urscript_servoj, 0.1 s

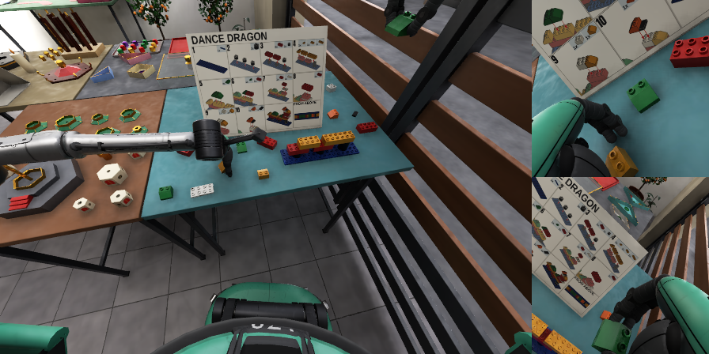R joints 112 55 -66 99 86 -88 25, 545 -201 1132, 0 0 -100, 94 34 0, 26, tips 16 25 124, 23 66 125, 6 66 125, -10 43 56, -22 42 51. L joints 93 49 -100 119 39 -81 97, 504 144 798, 0 0 -100, -95 -31 0, 59, tips 15 -10 124, 24 -84 125, 7 -84 125, -10 -41 65, -21 -40 59. Torso joints 190. Base. Head 3 44. Camera 163 4 1224, 57 4 -82, 5 -100 -1
servoj([1.9568, 0.9537, -1.1488, 1.7325, 1.4990, -1.5376, 0.4430]) # right
rq_move(187) # right
set_thumb([0.016, 0.025, 0.124]) # right
set_index([0.023, 0.066, 0.125]) # right
set_middle([0.006, 0.066, 0.125]) # right
set_ring([-0.010, 0.043, 0.056]) # right
set_little([-0.022, 0.042, 0.051]) # right
servoj([1.6200, 0.8528, -1.7530, 2.0837, 0.6892, -1.4131, 1.6986]) # left
rq_move(98) # left
set_thumb([0.015, -0.010, 0.124]) # left
set_index([0.024, -0.084, 0.125]) # left
set_middle([0.007, -0.084, 0.125]) # left
set_ring([-0.010, -0.041, 0.065]) # left
set_little([-0.021, -0.040, 0.059]) # left
set_torso([0.190])
set_base([0.000, 0.000, 0.0000])
set_head([0.0516, 0.7678])

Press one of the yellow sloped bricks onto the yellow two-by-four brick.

servoj([1.9568, 0.9545, -1.1485, 1.7336, 1.4994, -1.5377, 0.4432]) # right
rq_move(227) # right
set_thumb([0.018, 0.053, 0.114]) # right
set_index([0.022, 0.051, 0.121]) # right
set_middle([0.005, 0.053, 0.120]) # right
set_ring([-0.010, 0.044, 0.055]) # right
set_little([-0.021, 0.041, 0.051]) # right
servoj([1.6491, 0.8605, -1.7164, 2.1083, 0.7382, -1.4614, 1.6896]) # left
rq_move(99) # left
set_index([0.024, -0.083, 0.125]) # left
set_middle([0.006, -0.085, 0.125]) # left
set_ring([-0.010, -0.040, 0.066]) # left
set_little([-0.021, -0.039, 0.060]) # left
set_base([0.000, 0.000, 0.0001])
